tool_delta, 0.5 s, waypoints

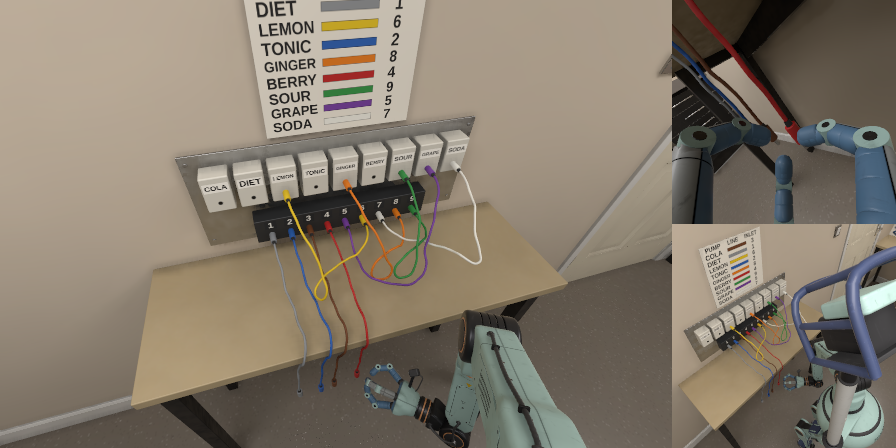R 89 944 338, -87 4 48, 25 88 39, 29, tips 0 -23 133, 19 12 133, -19 11 133. Base. Camera 1515, 0 69 72, 100 0 0

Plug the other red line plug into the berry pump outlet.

R504492542498500497500t500500500i500500500m500501500
